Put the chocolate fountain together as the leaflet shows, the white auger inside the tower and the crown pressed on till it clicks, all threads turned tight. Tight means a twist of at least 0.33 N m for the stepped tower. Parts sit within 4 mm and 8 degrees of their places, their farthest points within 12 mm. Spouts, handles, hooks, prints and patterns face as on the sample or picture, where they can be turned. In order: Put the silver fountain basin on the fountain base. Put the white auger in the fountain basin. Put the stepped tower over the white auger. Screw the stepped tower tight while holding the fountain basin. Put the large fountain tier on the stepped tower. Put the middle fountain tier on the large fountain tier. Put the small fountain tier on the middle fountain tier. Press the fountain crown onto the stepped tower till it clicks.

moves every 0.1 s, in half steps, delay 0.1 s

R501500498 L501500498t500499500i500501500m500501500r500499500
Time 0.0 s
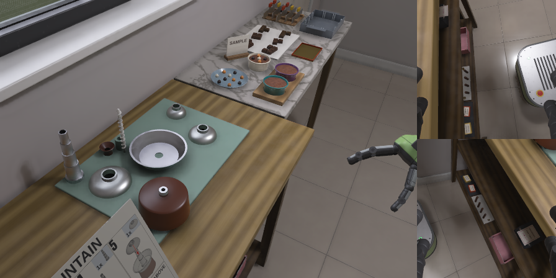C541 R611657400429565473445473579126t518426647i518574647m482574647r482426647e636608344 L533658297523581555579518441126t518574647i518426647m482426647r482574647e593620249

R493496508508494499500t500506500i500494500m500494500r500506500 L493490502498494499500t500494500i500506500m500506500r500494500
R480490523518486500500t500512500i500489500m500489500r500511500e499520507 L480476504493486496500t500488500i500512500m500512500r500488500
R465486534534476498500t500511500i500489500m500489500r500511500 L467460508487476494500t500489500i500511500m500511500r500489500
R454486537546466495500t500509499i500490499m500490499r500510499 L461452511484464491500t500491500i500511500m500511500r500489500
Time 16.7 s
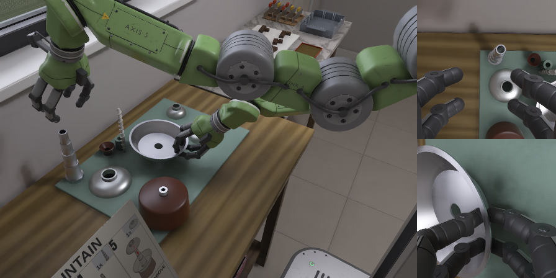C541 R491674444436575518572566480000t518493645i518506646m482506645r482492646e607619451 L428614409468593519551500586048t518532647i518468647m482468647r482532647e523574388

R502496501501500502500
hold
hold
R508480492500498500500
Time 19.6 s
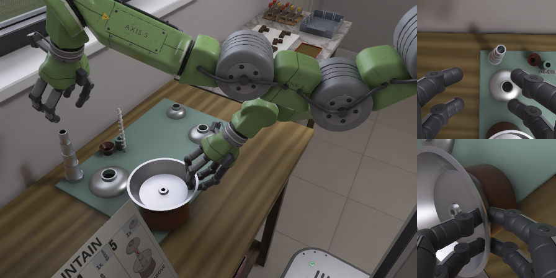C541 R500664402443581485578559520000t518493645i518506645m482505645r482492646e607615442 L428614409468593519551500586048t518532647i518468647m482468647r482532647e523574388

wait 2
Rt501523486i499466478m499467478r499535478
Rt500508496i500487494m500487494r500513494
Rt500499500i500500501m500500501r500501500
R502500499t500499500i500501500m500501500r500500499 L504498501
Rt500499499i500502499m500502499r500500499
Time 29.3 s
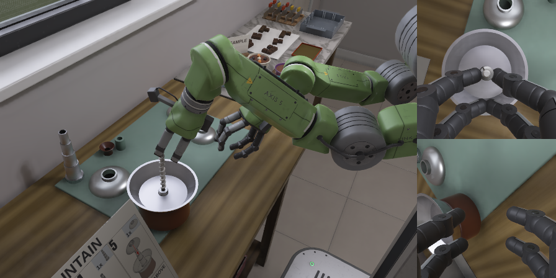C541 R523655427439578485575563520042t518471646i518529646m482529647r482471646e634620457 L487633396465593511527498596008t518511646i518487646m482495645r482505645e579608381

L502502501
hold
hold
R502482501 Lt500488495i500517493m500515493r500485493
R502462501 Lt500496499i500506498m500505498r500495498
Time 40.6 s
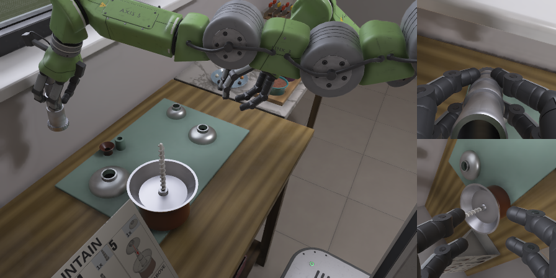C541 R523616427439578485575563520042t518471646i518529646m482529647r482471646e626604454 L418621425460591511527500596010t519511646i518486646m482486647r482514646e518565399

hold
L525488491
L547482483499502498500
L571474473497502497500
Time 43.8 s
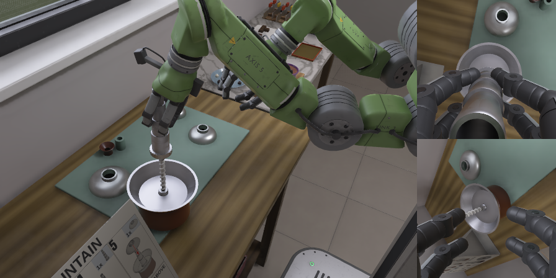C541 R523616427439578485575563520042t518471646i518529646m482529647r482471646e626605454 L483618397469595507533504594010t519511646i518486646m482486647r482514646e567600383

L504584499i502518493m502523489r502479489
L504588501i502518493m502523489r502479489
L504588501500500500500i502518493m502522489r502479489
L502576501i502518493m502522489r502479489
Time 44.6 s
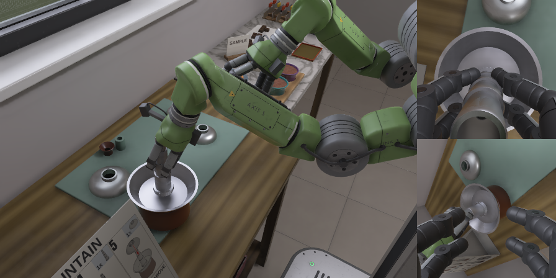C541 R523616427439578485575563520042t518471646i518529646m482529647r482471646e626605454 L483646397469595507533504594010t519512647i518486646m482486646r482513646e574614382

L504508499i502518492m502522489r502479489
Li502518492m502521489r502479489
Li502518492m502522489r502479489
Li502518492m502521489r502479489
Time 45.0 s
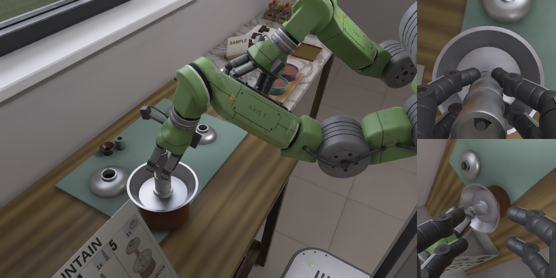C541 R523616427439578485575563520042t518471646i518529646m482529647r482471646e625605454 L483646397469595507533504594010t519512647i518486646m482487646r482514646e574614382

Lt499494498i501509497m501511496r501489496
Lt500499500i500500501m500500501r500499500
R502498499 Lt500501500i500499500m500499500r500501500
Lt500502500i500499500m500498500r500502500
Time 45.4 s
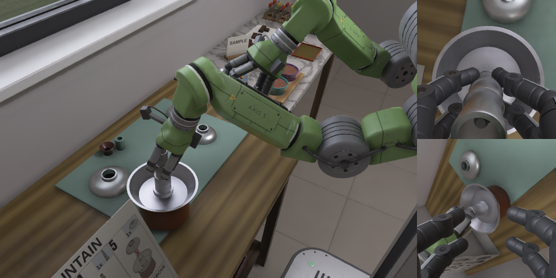C541 R523616427439578485575563520042t518471646i518529646m482529647r482471646e625605454 L483647397469595507533504594013t519513647i518484647m482486647r482514646e574614382

Lt500502499i500498499m500498499r500503500
Lt500503500i500498500m500497500r500503500
Lt499510499i500491499m500491500r500509500
Lt499515499i500489500m500489500r500512500
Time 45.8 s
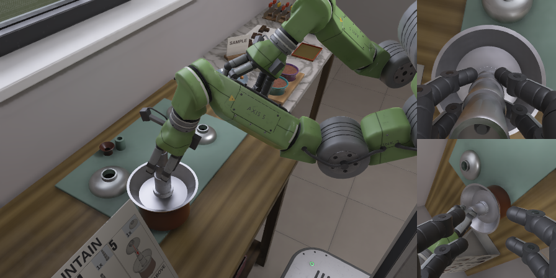C541 R522616427439578485575563520042t518471646i518529646m482529647r482471646e625605454 L483648397469595507533504594021t519518647i518481647m482482646r482519646e574614382

L502496501t499510499i500492500r500508500
Lt500504500
hold
hold
L502496501498500494500t500499500
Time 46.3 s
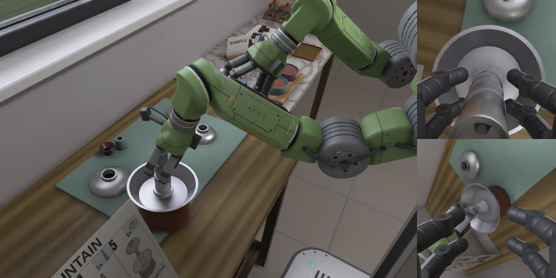C541 R523616427439578485575563520042t518471646i518529646m482529647r482471646e625605454 L483647397469595507533504594038t518528646i518473646m482473646r482527646e574614382

L501490502495500483500
L499488502495500474500
L499490502494500471500
L500492500492500471500
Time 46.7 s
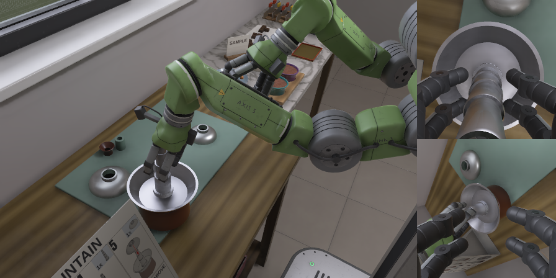C541 R523616427439578485575563520042t518471646i518529646m482529647r482471646e625605454 L483646398482598505534502594038t518527646i518473646m482473646r482527646e565608384

Re500498500 L500492500492500471500e441466512
L501492502496482476500e455466508
L502494501499448488500
L504496501499424498500
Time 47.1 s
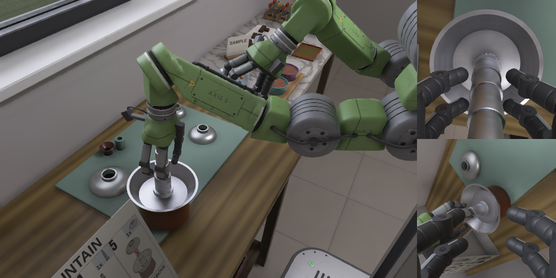C541 R522615427439578485575563520042t518471646i518529646m482529647r482471646e626604454 L482645398500600500525500597038t518527646i518473646m482473646r482527646e557600385

L506500500500414500500
L502496501501432502500
L502498499500464500500
hold
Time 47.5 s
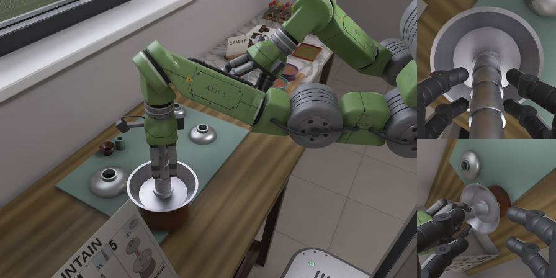C541 R523616427439578485575563520042t518471646i518529646m482529647r482471646e626604454 L483645398500600500474500597038t518527646i518473646m482473646r482527646e557597385

hold
hold
R498514494 L504498501501506502500t500495500i500505500m500505500r500496500
R494532485 L504498501501510502500t500490500i500511500m500510500r500490500
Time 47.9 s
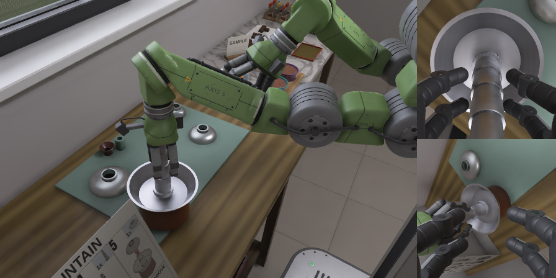C541 R522616427439578485575563520042t518471646i518529646m482529647r482471646e626604454 L482645397501600500473500596037t518527646i518473646m482473646r482526646e557597385

R486554473498500501500 L504498501500512500500t500489500i500512500m500511500r500489500e498494501
R480570464 L502498499500514500500t500489500i500511500m500511500r500489500
R477580454498500501500 L500500500500522500500t500496499i500506498m500506498r500495498e498492501
R478580450 L502504501500536500500t500488494i500519491m500517492r500483492e502492499
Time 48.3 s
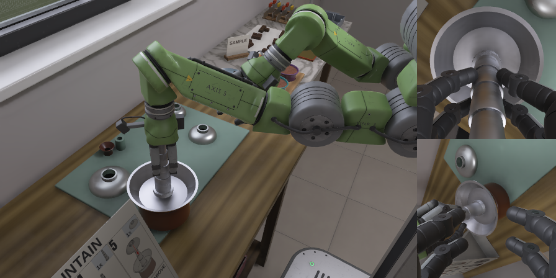C541 R519628421439578484576563519042t518471646i518529646m482529647r482471646e625608452 L483645397500600500483500598015t518515647i518485647m482485646r482515646e557597385

R479580446 L504504501500568500500t500488494i500520490m500517492r500483492
R479578444 L504502501501596502500t500486493i500523488m500519491r500481491
R476572448 L504500501501610502500t499484492i500526486m500521489r500478489
R474568455 L505500503500614500500t499481490i500530482m500525486r500474486
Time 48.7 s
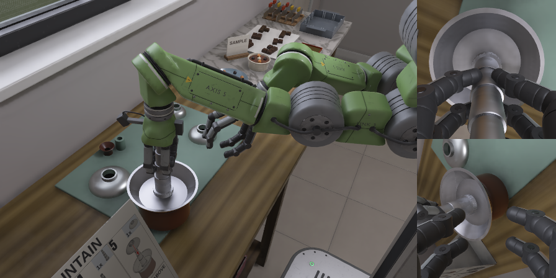C541 R513645409439578484576563519042t518471646i518529646m482529647r482471646e620612448 L482646397500600500534500594007t519512644i518488645m482491643r482510643e558598385

R475552469 L505500503500614500500t499479488i500534478m500528482r500471482
R481536482e485500492 L505500503500614500500t499477486i500538474m500532478r500468479e492526502
R492516494 L505500503500614500500t499476485i500539472m500534476r500466476
R500504500 L505500503500614500500r500466477
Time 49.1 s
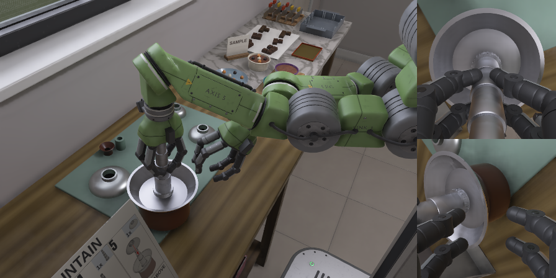C541 R508655404439578484576563519042t518471646i518529646m482529647r482471646e617612446 L482646397499600500592501540006t520510643i518488645m482491643r482510643e557603385

L505498503499614498500
L507498502501614498500
L506498500501614498500e498502499
L504498501500614500500
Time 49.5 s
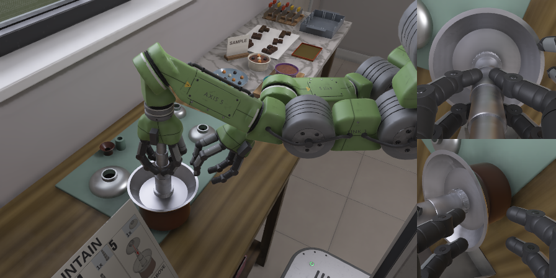C541 R508655404439578484575563519042t518471646i518529646m482529647r482471646e617612446 L482646397500600500592500461005t520509643i518488644m482491643r482510643e556605386

L504498501500614500500e496500501
L504498501499614498500
Re498500499 L504498501499616498500e496494501
L504498501500616500500
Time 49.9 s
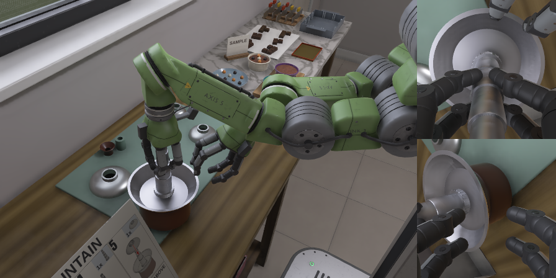C541 R508655404439578484575563519042t518471646i518529646m482529647r482471646e617612446 L482646398500600500535500407005t520509643i518488644m482492643r482510643e556605386

Re498502499 L504498499500614500500e498494501
L504498499499614498500t498478487i501539472m501533477r501466477
L504498499498614499500
L504498499498614501500
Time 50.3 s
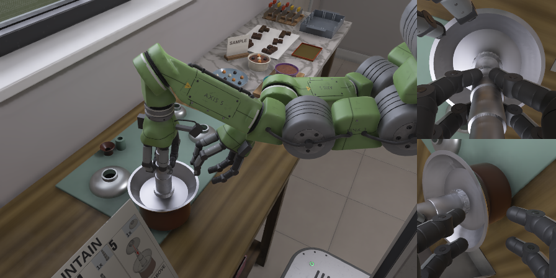C541 R508655404439578484575563519042t518471646i518529646m482529647r482471646e617612446 L482646398500600501456501410005t520509643i518488644m482492643r482510643e556606386

R502498499 L503498497498614501500
L503498497500614500500
L503498497500614500500i501540472m501533477r501466477
L501496498498614501500i501540472m501533477r501466477
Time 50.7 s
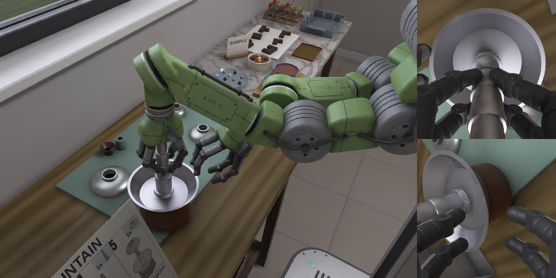C541 R508655404439578484575563519042t518471646i518529646m482529647r482471646e616612446 L483646398500600501405501470005t520509643i518488644m482492643r482510643e555609386

L501496498498614501500t497478487i501540472m501533477r501466477
L502496499498614501500i501540472m501533477r501466477
L502496499501612502500i501540472m501533477r501466477
L502496499501612502500i501540472m501533477r501466477
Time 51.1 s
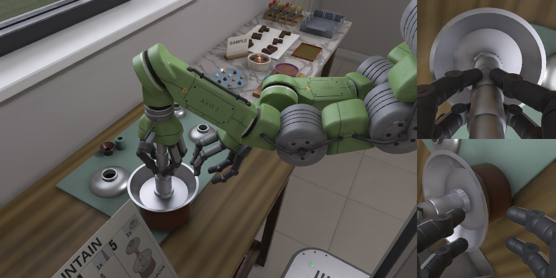C541 R508655404439578484575563519042t518471646i518529646m482529647r482471646e616612445 L483646398501600500412501548005t520510643i518488645m482492643r482510643e554611386

L502496499501614502500i501540472m501533477r502466477
L500496500499608502500i501539472m502533477r502466477
L500496500501570502500i502539472m502533477r502466477
L500496500501528502500i502540471m502533477r502466477
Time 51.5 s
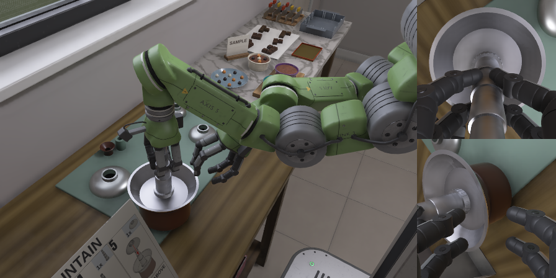C541 R508655404439578484575563519042t518471646i518529646m482529647r482471646e616612446 L483646397500600499470501595005t520510643i518488644m482492643r482510643e554611386

Li502540471m502533477r502466477
Li502540471m502533477r502466477
Li502540471m502533477r502466477
Lt498480488i502537475m502530480r502469480
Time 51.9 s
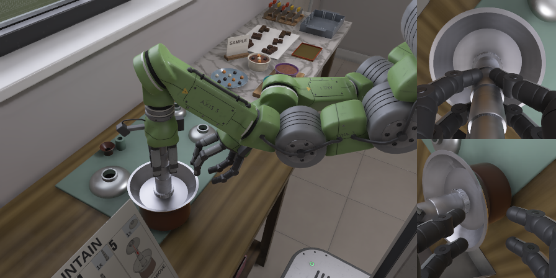C541 R508655404439578484575563519042t518471646i518529646m482529647r482471646e616612446 L483646397500600500476500597005t520510643i518488644m482492643r482510643e554612386

L500496500501496502500t499490496i501518491m501515493r501485493
L502496501501494502500t500501500i500500501m500500501r500500501
L502494501501494502500i500499500m500499500r500501500
L504494501500494500500t500501500i500499500m500498500r500502500
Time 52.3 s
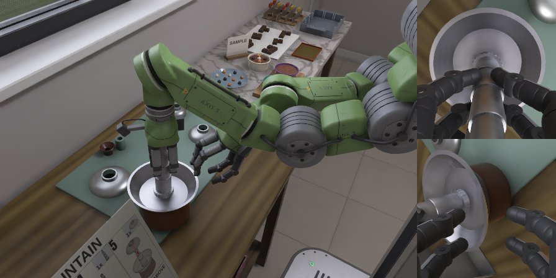C541 R508655404439578484575563519042t518471646i518529646m482529647r482471646e616612446 L483646397500600500473500596010t520512644i518486646m482490644r482511644e554611386

L504494501500486500500t500501499i500499499m500498499r500502499
L504494501500476500500t499503499i500497499m500497499r500503499
L504494501501448502500t499511501i500489500m500487501r500512501
L504496501501414502500t498514502i500487501m500484502r500515502
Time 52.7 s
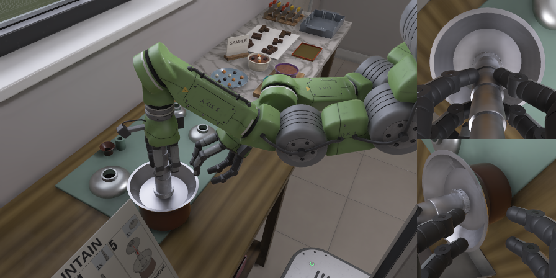C541 R508655404439578484575563519042t518471646i518529646m482529647r482471646e616612446 L483646398500600500455500589019t519517644i518482645m482485644r482516644e554610386

L502496499500392500500i500491502m500489503r500513503
L502498499500386500500t499504502i500497502r500505502
L502498499500384500500t500500501i500500501r500500501
L504500501500384500500i500501500
